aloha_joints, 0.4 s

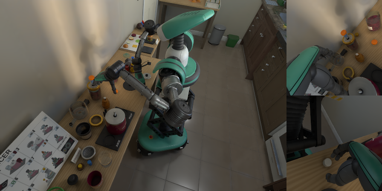R joints 99 26 -116 119 112 -39 -53, 245 50 58, -1 0 -100, -60 80 0, 44, tips 15 17 125, 24 76 126, 7 76 125, -10 41 66, -22 39 59. L joints 77 115 -45 123 116 -71 -5, 345 392 354, 0 0 -100, -94 34 0, 96, tips 15 12 123, 21 -106 124, 4 -106 125, -13 -107 122, -28 -104 102. Torso joints 265. Base. Camera -7 931 996, 17 -64 -75, -95 -31 6
[1.350, 2.008, -0.793, 2.154, 2.018, -1.242, -0.084, 1.00, 0.015, 0.012, 0.123, 0.021, -0.106, 0.124, 0.004, -0.106, 0.125, -0.013, -0.107, 0.122, -0.028, -0.104, 0.102, 1.728, 0.453, -2.031, 2.073, 1.950, -0.681, -0.921, 0.46, 0.015, 0.017, 0.125, 0.024, 0.076, 0.126, 0.007, 0.076, 0.125, -0.010, 0.041, 0.066, -0.022, 0.039, 0.059, 0.265, 0.000, 0.000, 0.000]

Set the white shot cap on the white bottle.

[1.351, 2.007, -0.793, 2.153, 2.020, -1.243, -0.084, 1.00, 0.015, 0.012, 0.123, 0.021, -0.106, 0.124, 0.004, -0.106, 0.126, -0.013, -0.107, 0.122, -0.028, -0.104, 0.102, 1.688, 0.381, -2.030, 2.040, 1.928, -0.672, -0.930, 0.46, 0.015, 0.017, 0.125, 0.024, 0.076, 0.126, 0.007, 0.076, 0.126, -0.010, 0.040, 0.065, -0.021, 0.039, 0.059, 0.265, 0.000, 0.000, 0.000]
